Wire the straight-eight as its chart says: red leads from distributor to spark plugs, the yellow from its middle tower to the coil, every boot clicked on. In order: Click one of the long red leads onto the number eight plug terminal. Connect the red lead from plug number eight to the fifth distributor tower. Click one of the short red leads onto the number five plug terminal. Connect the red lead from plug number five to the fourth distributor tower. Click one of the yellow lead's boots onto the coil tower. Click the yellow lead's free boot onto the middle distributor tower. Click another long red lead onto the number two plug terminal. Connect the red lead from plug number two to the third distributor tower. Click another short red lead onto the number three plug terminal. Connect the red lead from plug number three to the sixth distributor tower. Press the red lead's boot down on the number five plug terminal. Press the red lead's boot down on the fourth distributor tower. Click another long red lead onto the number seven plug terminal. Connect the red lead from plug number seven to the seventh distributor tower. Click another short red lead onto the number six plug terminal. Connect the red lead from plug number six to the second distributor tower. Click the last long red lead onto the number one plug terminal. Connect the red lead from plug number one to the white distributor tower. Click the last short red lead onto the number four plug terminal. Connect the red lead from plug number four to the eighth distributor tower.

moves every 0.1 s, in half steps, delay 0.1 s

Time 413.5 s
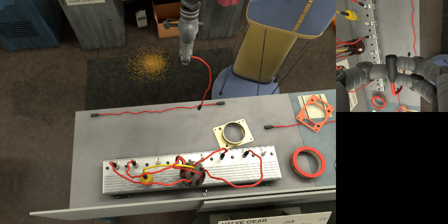C566 R512713399495596472509528596009t500483657i515514659m485515659e467635522

hold
R496514504
R493532504501500499500
R490556505504500498500
R487578505506502500500e493520461
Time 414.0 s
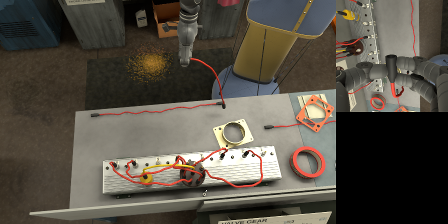C566 R511718399495596473509527596009t500483657i515514659m485515659e466637521

R483586498503506497500e489528468
R480584489496510493500e481544479
R474578481484520488500e473562499
R468572473475528482500e469576518
R465566464470532477500e470586529
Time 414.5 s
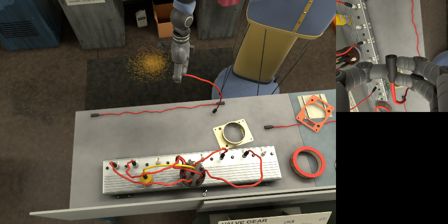C566 R506739395497596472519528594009t500483657i515514659m485515659e461648520

R463560457467532474500
R463558454467532471500
R463558454467532468500
R463562452466532466500
R463562452466530466500
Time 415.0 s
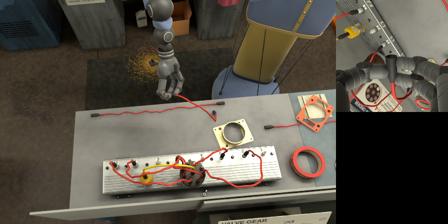C566 R496758381508582444558542570009t500483657i515514659m485515659e453673532

R465564447465528464500e492560517
R466562446465526464500e494548500
R467560444465522464500
R470558447466518466500
R473558450468516467500
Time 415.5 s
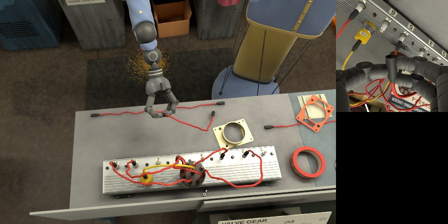C566 R488773366514561422582536544009t500483657i515514659m485515659e451689538

R475552451469514468500e495528435
R476550453471514470500e498528415
R477548454471512473500
R480548454472510471500
R482546452474508472500
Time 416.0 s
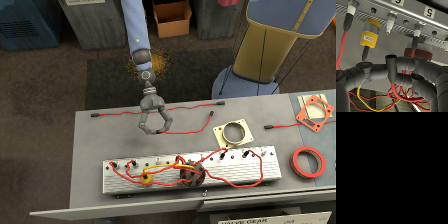C566 R480789350517532407596517524009t500483657i515514659m485515659e450698525

R486538448475506474500
R493532446477504475500e516564399
R501522446481504479500e518556402
R507514446484504482500e522564413
R510508446485502483500e523568426
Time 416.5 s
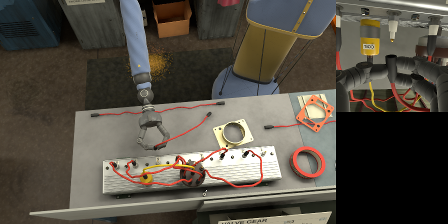C566 R478797335518510402598500518009t500483657i515514659m485515659e453713504

R510506449487502485500
R510506457490502488500
R505504472493502493500
R501502487
R500498500499500499500
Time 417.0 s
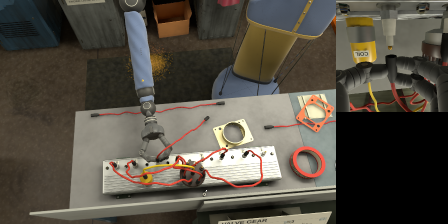C566 R480799323518500402598491518009t500483657i515514659m485515659e457725491

hold
hold
R499500501
hold
R497502503
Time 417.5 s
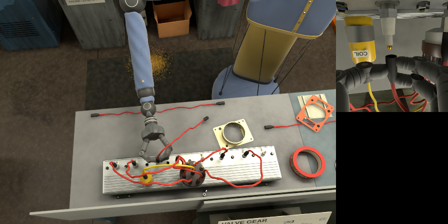C566 R480799323518499402598491518009t500483657i515514659m485515659e457725491

R496508507501500499500
R495516509
R495520509501500499500
R497520506
R500518503
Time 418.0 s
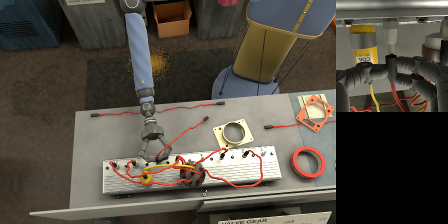C566 R479802324518500402598490518009t500483657i515514659m485515659e458727491

R500518503
R500520503e512518473
R499526504e513520469
R497524503t500522487i500480489m500480489
R499528504
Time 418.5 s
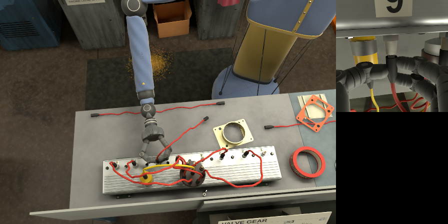C566 R480806324518500402598490518009t500483657i515515660m485515659e459729489

hold
hold
R499518504
hold
hold
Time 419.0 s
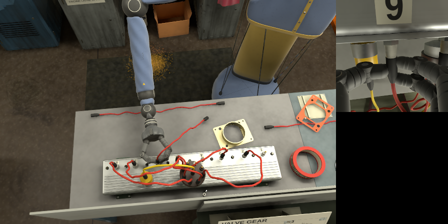C566 R480807324518500402598490518009t500483657i515515660m485515660e459730488

R499508504t500521487
R499500504t500515491i500486492m500486492
R499498504t500502498i500499498m500499498
Rt500493502i500508500m500508500
Rt500491502i500509500m500509500
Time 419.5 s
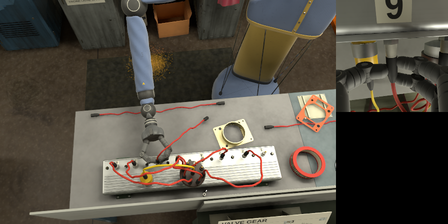C566 R479807324518501402598489518011t500483657i515516660m485516660e459729489

Rt500491502i500509500m500509500
R499496516t500495501i500504501m500504501
R494496530t500499500i500501500
R491494541m500499500
R490492551m500499500
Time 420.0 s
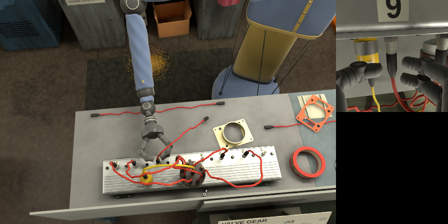C566 R479806328518500402598489518028t500474659i515524660m485525660e458729492

R488488565t500501500e490486534
R485484580500500500500e487484548
R490480584507500498500e485484574
R495480584517498497500e484470590
R505480576530498495500
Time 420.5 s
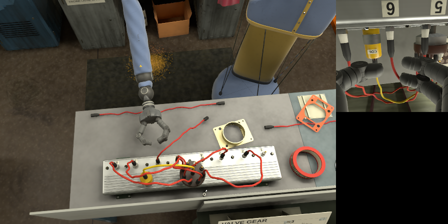C566 R476802348517505402598488516027t500475659i515524660m485524660e453723510

R515480566542498493500
R521482559551498493500
R524482556554498493500
R526482557554500493500
R526482557555502494500
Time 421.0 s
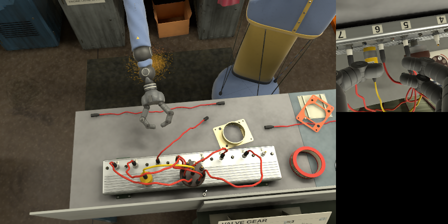C566 R482798365519542411597476509027t500475659i515524660m485524660e451707535

R528484554558504494500
R534490549558506494500
R549500541556506496500e496448411
R565510534557506498500
R579520525558508500500
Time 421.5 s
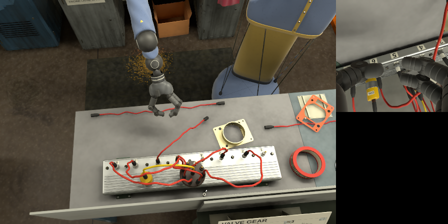C566 R493797379518578441595470490027t500475659i515524660m485524660e451697535

R590530519557510501500
R591530514554510501500
R588530515551508501500
R585530515550508503500
R585530515548510504500
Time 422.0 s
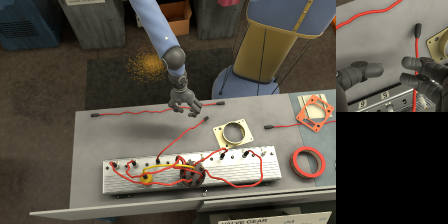C566 R517806385515597482593480469027t500475659i515524660m485524660e454686497

R581534508544510503500
R575542496538508503500e573508335
R558544488530506503500e571514361
R538536489518504504500
R518520492510502501500
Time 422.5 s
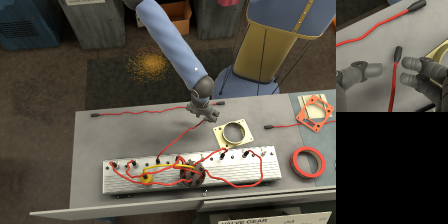C566 R536817385512598515590495457026t500475659i515524660m485524660e469685458

R507506498503500500500
hold
hold
R499500501
hold
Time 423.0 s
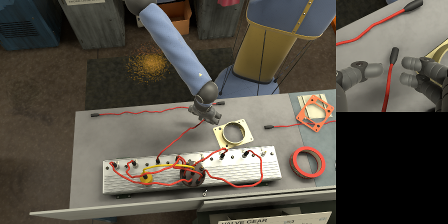C566 R538818384512598518590497457026t500475659i515524660m485524660e472687453

hold
R499500501
hold
hold
R503510508500498500500
R510522515500496500500
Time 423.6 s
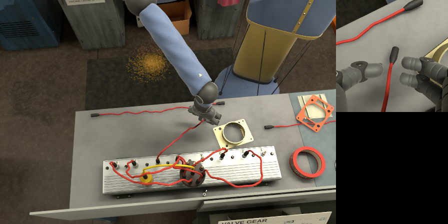C566 R538818384512598518590497457026t500475659i515524660m485524660e472687453

R518532522500494500500
R519538526500494500500
R516538524499494499500
R515534519499494499500
R505528510500496500500
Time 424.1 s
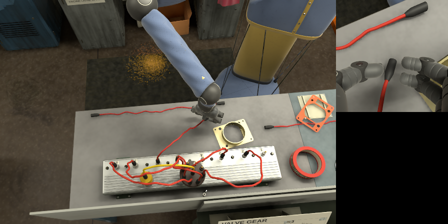C566 R543828389511598518593497462026t500475659i515524660m485524660e473692451

R494522500
R489516495e515510478
R489514495
hold
R499502501
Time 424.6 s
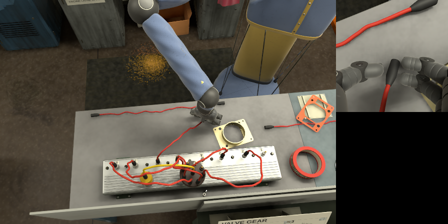C566 R541833388511598519593497464026t500475659i515524660m485524660e474695450

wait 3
Rt500504500i500496500m500496500
Ri500495500m500495500
R497500503t500504500i500495500m500495500
Rt500503500i500495500m500495500
Rt500503500i500495500m500495500
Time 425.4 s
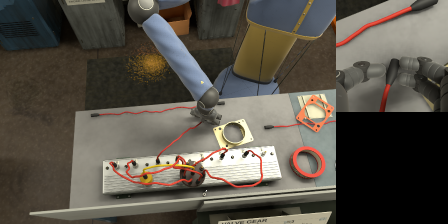C566 R541833388511598519593497464019t500479659i515520660m485520660e474695450

Rt500503500i500495500m500495500
Rt500503500i500495500m500495500
Rt500499500i500495500m500500499
Ri500495500m500501499
R500502503i500495500
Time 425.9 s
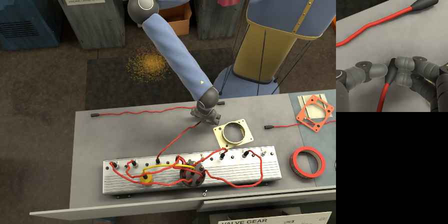C566 R541833388511598519593497464010t500481659i515513660m485515661e474695450

Ri500495500
Rt500509495i500495496m500493497
Rt500518490i500489493m500486494
Rt500523485i500485489m500481490
R499498504t500519488i500488492m500480489
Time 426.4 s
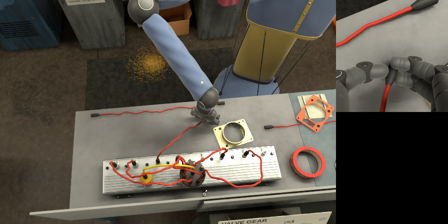C566 R541833388511598519593497464003t500484657i515505657m485516660e474695450

R497496503t500519489i500492496m500477488
R499490501m500476487
R500486503i500492496
R500484503t500519488i500491495m500474486
R499482501
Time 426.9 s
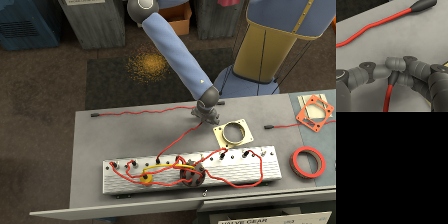C566 R541832388511598519593497464000t500487657i515499655m485517661e473694450

R499472501
R497464503i500491494m500473485
R497470503
R500480503
R500490503
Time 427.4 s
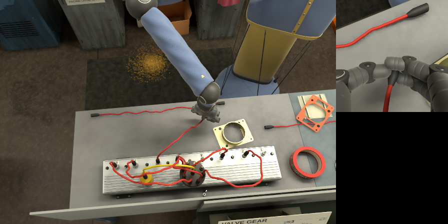C566 R541824388511598518593497464000t500487657i515498655m485517661e472691452

hold
hold
R497490492493498504500t500520488m500473483e511492483
R497478480485498510500e515480481
R498462462476500519500
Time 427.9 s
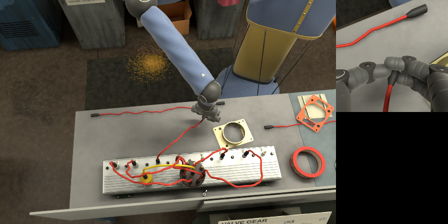C566 R541822388509598517593497464000t500487657i515497656m485517661e473689452

R496450446467500526500
R494436434460498531500
R494434431457498534500
R494434431456498535500e543458452
R492434429457498534500e551456446
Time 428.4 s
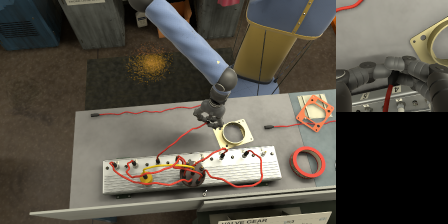C566 R539807371485598486593509464000t500488658i515498656m485517661e477678448

R489438427461492529500
R485442423467484524500
R475448421478474515500
R467456419489462506500t500519489m500472482e473506535
R461462416493454502500e460512551
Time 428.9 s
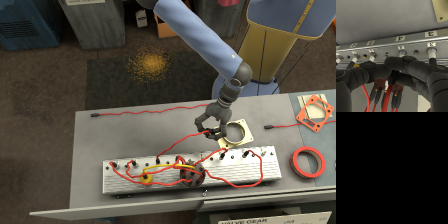C566 R536791351467583456593520468000t500488658i515498656m485517661e482669444

R461464416494454500500e463522545
R471472423494462500500e479524522
R484486430494474500500e497524494
R493500435497486500500e515524467
R497508439499494499500e524522454
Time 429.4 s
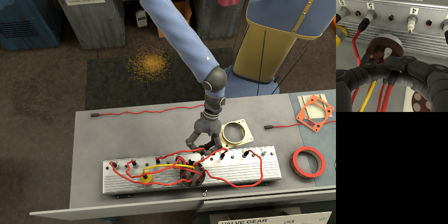C566 R528782326484580442598521503000t500488658i515498656m485517661e475670454

R501508452e526520455
R499504469e522518463
R498502484e515516473
Rm500471480e511512480
hold
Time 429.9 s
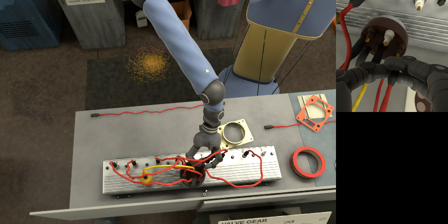C566 R527784314486580442598521506000t500488658i515498656m485517661e478672448

hold
R499502504499500501500
R499506504
R496508504500500503500t500518490
R496510504
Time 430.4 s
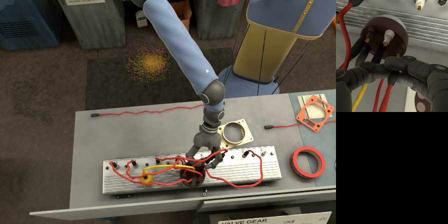C566 R527784314486580441597522506000t500487658i515498656m485517661e478673448

R499510504
R499510504
R497510503
R497510503
R499510504
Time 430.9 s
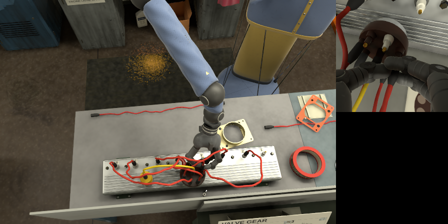C566 R527787314485580441597523506000t500487658i515497656m485517661e478674447

R499510504
R497514503
R497516503
R499498504
hold
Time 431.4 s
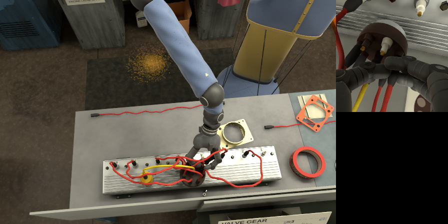C566 R527789314485580441597523506000t500487658i515497656m485517661e478676447

hold
hold
Rt500518491m500471479
hold
R497500503i500491492m500470478
